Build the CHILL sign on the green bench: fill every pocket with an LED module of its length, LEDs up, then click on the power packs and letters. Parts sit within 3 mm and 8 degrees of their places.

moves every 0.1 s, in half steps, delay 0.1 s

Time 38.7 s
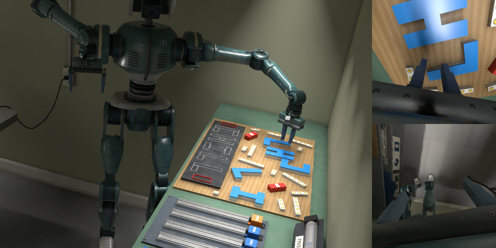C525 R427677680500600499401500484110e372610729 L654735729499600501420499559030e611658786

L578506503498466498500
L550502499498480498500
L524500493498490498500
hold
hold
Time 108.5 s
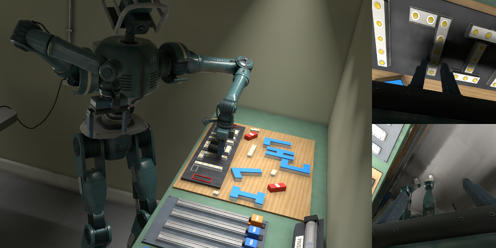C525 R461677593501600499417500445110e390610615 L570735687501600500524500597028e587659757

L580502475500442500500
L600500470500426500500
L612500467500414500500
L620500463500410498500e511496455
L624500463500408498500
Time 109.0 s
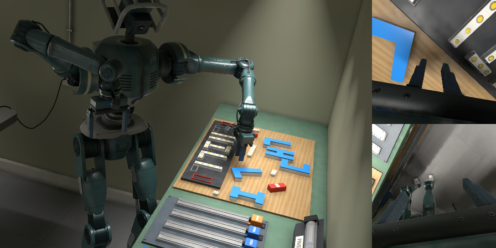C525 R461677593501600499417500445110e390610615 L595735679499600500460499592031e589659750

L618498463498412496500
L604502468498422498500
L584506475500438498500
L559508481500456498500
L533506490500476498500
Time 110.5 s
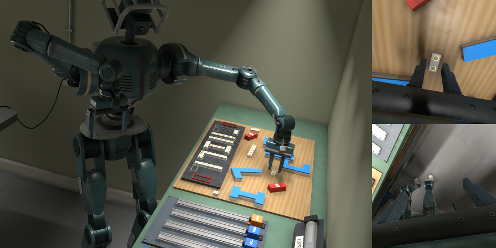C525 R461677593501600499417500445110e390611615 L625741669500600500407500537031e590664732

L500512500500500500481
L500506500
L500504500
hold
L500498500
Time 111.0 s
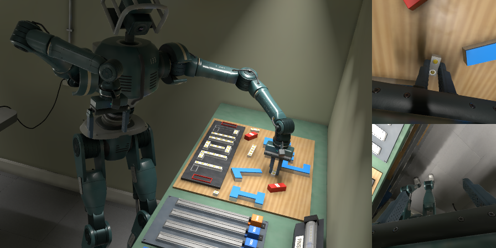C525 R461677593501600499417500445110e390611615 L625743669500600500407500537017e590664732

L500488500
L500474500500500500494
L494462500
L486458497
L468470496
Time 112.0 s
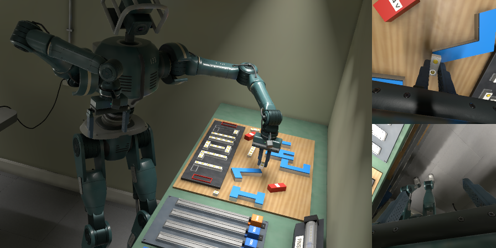C525 R461677593501600499417500445110e390610615 L605734667501600500406500535017e590660739

L383502485500496500500e501496490
L383502487500496502500
L383498485500494502500
L383500485
L385500485500496500500
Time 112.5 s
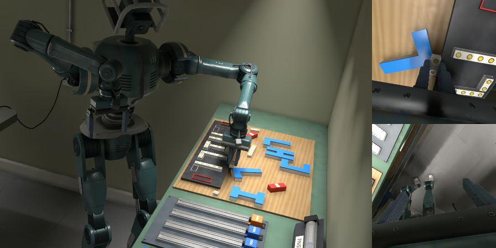C525 R461677593501600499417500445110e390610615 L576734664500600500405500531017e591660735

L385500485500494500500e495502442
L395502486
L411504489500496500500
L434506492
L458506496
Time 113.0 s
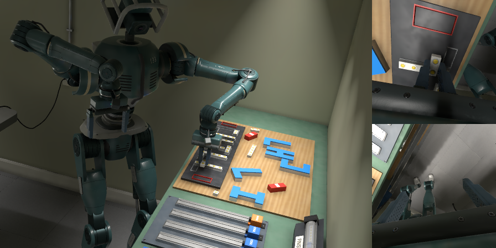C525 R461677592501600499417500445110e390610615 L545734660501600501404501527017e588662718

L478504497
hold
hold
hold
hold
L500508502
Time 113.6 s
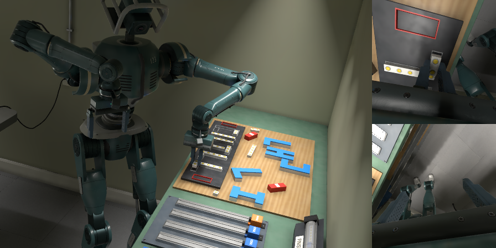C525 R461677593501600499417500445110e390610615 L541735659500600500404500527017e588663716

L498514504
L498514502
L498510500
L500510500
L500510500
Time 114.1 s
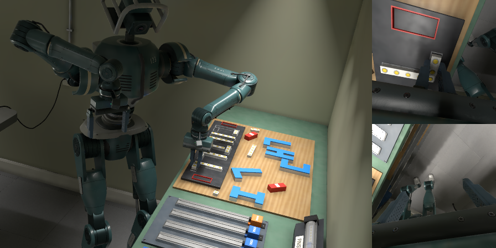C525 R461677593501600499417500445110e390610615 L540738660500600501404500527017e588665715

L500508500
L500506500
hold
hold
L500500500
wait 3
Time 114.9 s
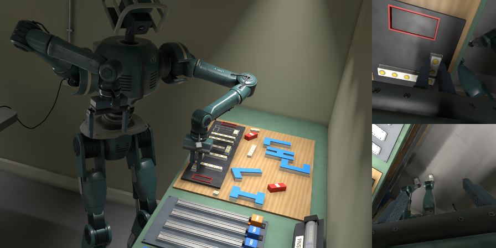C525 R461677593501600499417500445110e390610615 L540739660500600500404500527017e587665715

L500500500500500500511
hold
hold
hold
L500494500
L500480500
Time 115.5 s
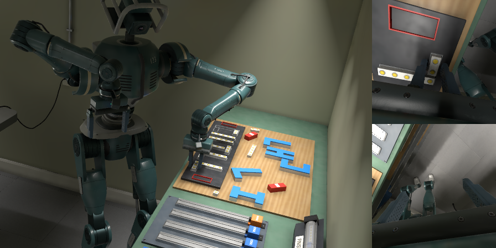C525 R461677593501600499417500445110e390610615 L540739660500600501404500527028e587665715

L504474494498502500500
L511484479
L523496457500506500503
L534500432502510500500
L543500412500510500500
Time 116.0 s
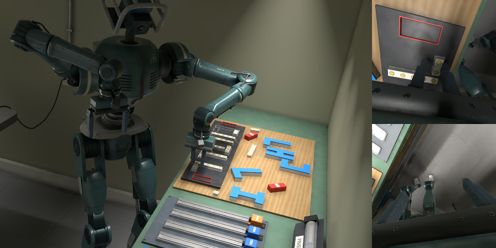C525 R461677593501600499417500445110e390610615 L544735653500600500405500531031e587663711

L552500399500512500500
L554500397500514500500
L550502401500512500500
L541504418498510500500
L529508444498508500500
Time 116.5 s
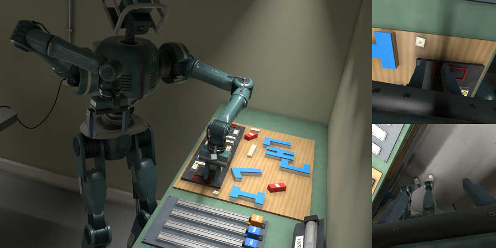C525 R461677592501600499417500445110e390610615 L557736627500600501409500541031e579665696

L518508467
L509504486
L502500496
hold
hold
L498510500500502500500
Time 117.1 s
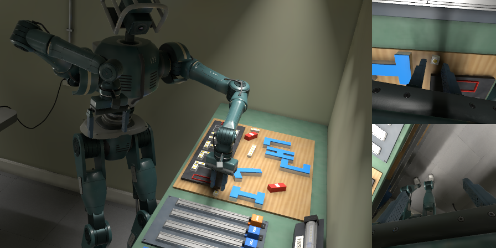C525 R461677593501600499417500445110e390610615 L560737620500600500410500543031e577666693

L496520500
L496524500500502500500
L498522500
L498518500
L500512500500500500481
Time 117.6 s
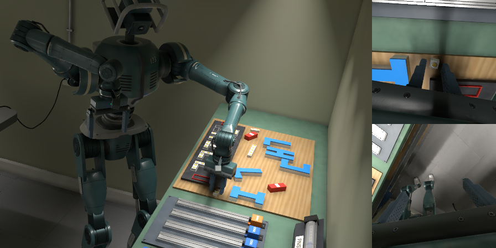C525 R461677593501600499417500445110e390610615 L560742620500600500410500544031e576668692

hold
L500502500
hold
L500498500
L500486500
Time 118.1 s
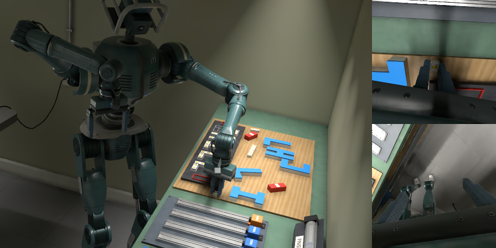C525 R461677593501600499417500445110e390610615 L560743620500600500410500544017e576669692

L500472500500500500494
L500462506e510476509
L501460516e515472517
L506472536500498500500
L508488561502496500500
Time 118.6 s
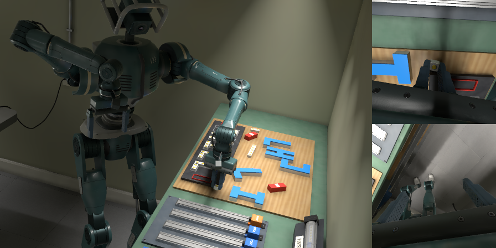C525 R461677592501600499417500445110e390610615 L560735622500600500410500545017e578664694

L513498591502496500500
L515500613500494500500
L516500627500494502500
L518500633502494502500
L518502637502494500500
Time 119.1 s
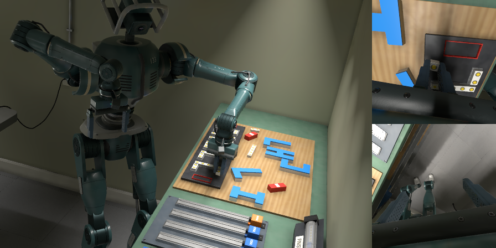C525 R461677593501600499417500445110e390610615 L564733651500600499408500540017e590661724

L518502637502494500500
L518500639502492502500
L518500639502492502500
L518500637502494500500
L518502635502494500500
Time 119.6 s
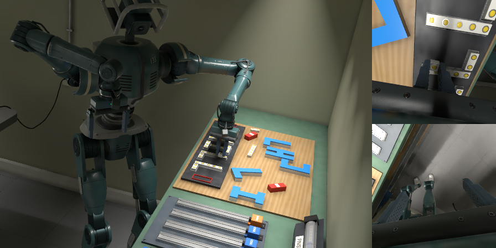C525 R461677593501600499417500445110e390610615 L569734688500600500406500534017e585659763

L518502637500494500500
L516500635500494500500e408478635
L515502623502494500500e405482613
L514504603502494500500e411488587
L511506577e433486556
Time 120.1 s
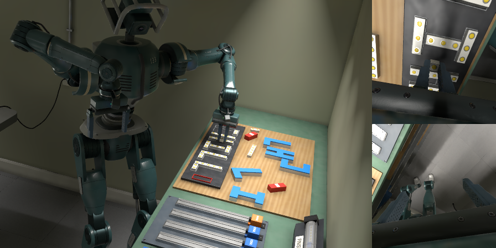C525 R461677593501600499417500445110e390610615 L574734723500600500404500529017e561654796

L507506551500498500500
L505504524
hold
L500500500
hold
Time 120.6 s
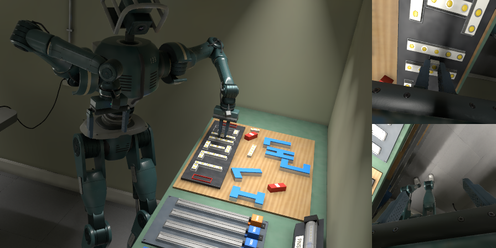C525 R461677593501600499417500445110e390610615 L575735732500600500404500527017e555652800

L500502500
L500508500
L500516500
L500518500
L500514500
L500512500
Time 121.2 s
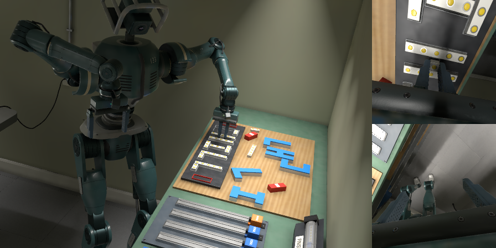C525 R461677593501600499417500445110e390610615 L575738733500600500404500527017e557652799

L500510500
hold
hold
L500500500
hold
hold
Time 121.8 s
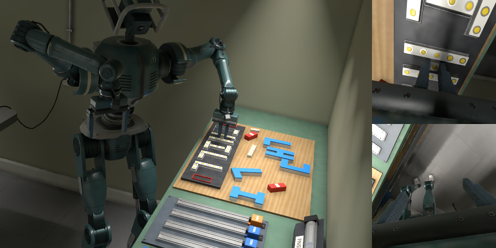C525 R461677593501600499417500445110e390610615 L575739732500600500404500527017e558652799

hold
L500500500500500500511
hold
hold
hold
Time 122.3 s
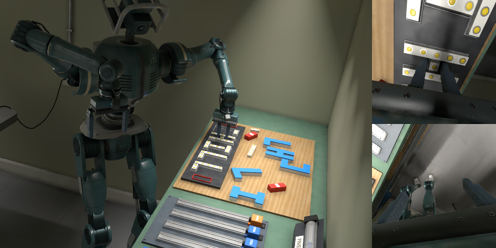C525 R461677593501600499417500445110e390610615 L575739732500600500404500527028e558652799

L500494500
L500480500
L506472496
L519482489
L535496482502502500503
L556502469502504500500
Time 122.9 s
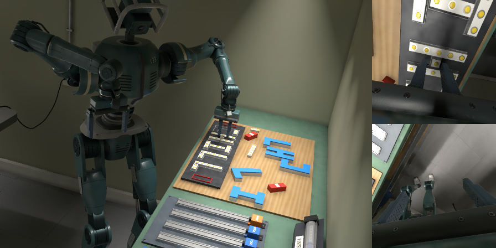C525 R461677593501600499417500445110e390610615 L578735731500600500404500527028e559653798

L574502460500504500500
L589500453500506500500
L591500453500506500500
L583502457500506500500
L568504464
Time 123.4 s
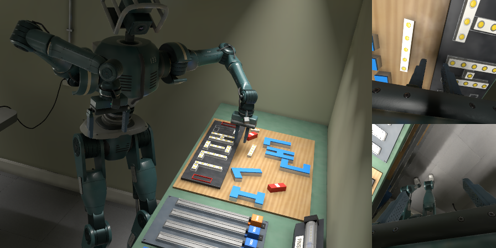C525 R461677592501600499417500445110e390610615 L599735720499600500405499532031e573656784

L548506475500502498500
L529506486
L512504493
hold
hold
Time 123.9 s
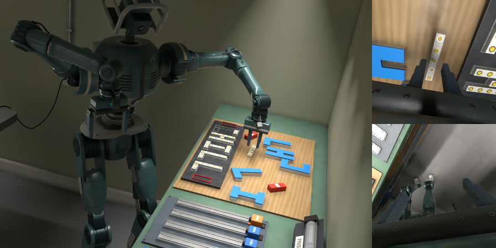C525 R461677593501600499417500445110e390610615 L608737715500600500406500534031e577657779

L500510502500502500500
L500520502
L500524500
L500522500
L500516500
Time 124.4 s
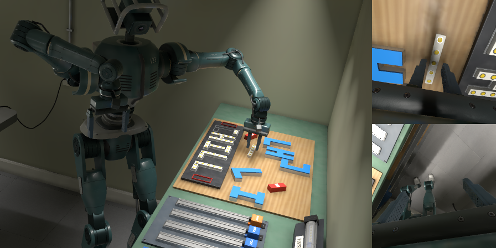C525 R461677593501600499417500445110e390610615 L608741715500600500406500534031e578657777

L500510500500500500481
L500506500
hold
hold
hold
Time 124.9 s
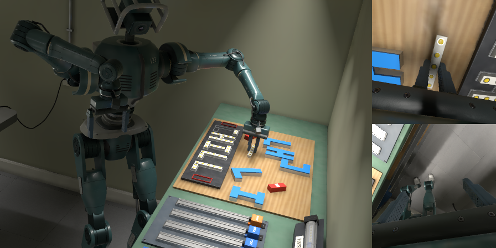C525 R461677593501600499417500445110e390610615 L608743715500600500406500534017e579657777

hold
L500498500500500500494
L500488500
L500474500
L498462504498496500500
L495458510500490500500
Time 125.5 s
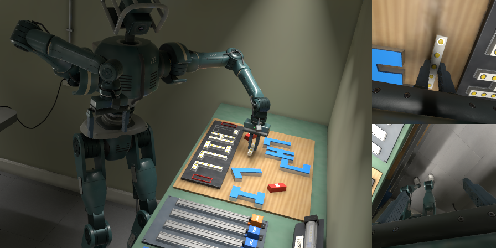C525 R461677592501600499417500445110e390610615 L608738715500600500406500533017e577657779

L486470525500474500500
Re500500500 L477486543500458500500e467500542
L466494564500438500500
L459498580500422500500
L452500591500410500500
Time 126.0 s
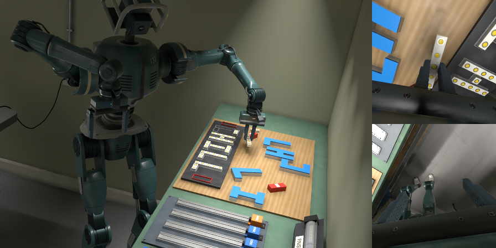C525 R461677593501600499417500445110e390610615 L601733729500600500401500487017e566655792

L450500593500406500500e416490567
L450500595502404500500e410494561
L452500593500406500500e405490554
L455502585500414500500e409490543
L462504572500426500500e422492531
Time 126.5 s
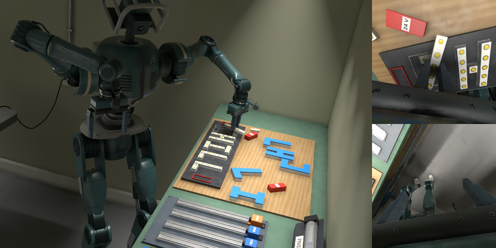C525 R461677593501600499417500445110e390611615 L588733754500600499446500416017e541652807

L471506552502446500500e443496521
L482508535502464500500
L491506517502482500500
hold
L500500500
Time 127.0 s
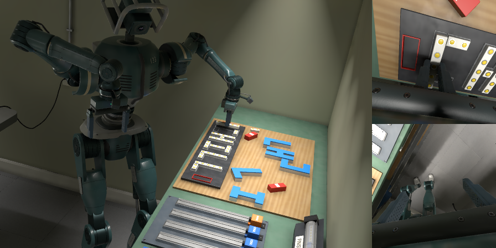C525 R461677593501600499417500445110e390610615 L584735762500600500473501404017e533651810

hold
hold
L502508500
L502516500498502500500
L500518500
L500516500
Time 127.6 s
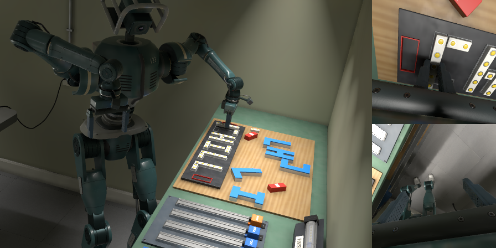C525 R461677593501600499417500445110e390610615 L584738762500600500472500404017e534652810

L500512500
L500508500
hold
L500502500500500500500
hold
hold
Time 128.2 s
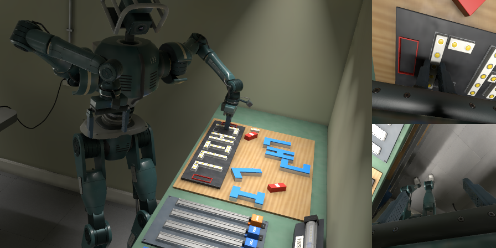C525 R461677592501600499417500445110e390610615 L584739763500600500472500404017e535652810

L500502500500500500511
hold
hold
hold
L500490500
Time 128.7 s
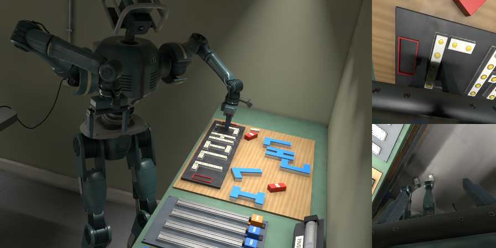C525 R461677593501600499417500445110e390610615 L584739763500600500472500404028e535652810

L502476500
L508474502
L522486505500496500500e508506496
L545498511500492500503e520512495
L567502516500488500500e535514490
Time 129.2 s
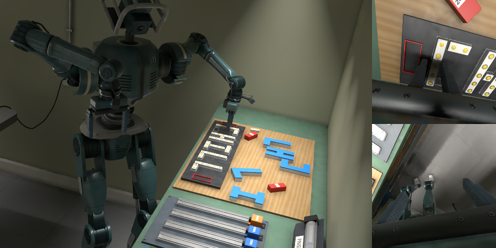C525 R461677592501600499417500445110e390610615 L587735763500600500474500403029e534652810

L585502521500484500500e549514483
L595500524500482500500e553514479
L595500524502482500500e560512473
L587502521502484498500e556510473
L569506516500488498500e542508474
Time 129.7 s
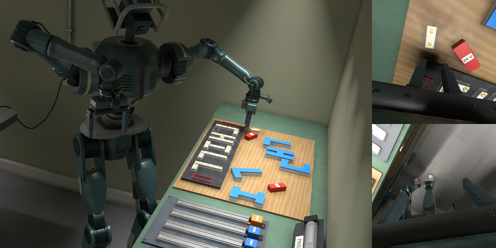C525 R461677593501600499417500445110e390610615 L613736770499600500491500400031e551656803

L547508513500492498500e531506482
L526506508e517506489
L510502503500498500500e506502496
L502500500
hold
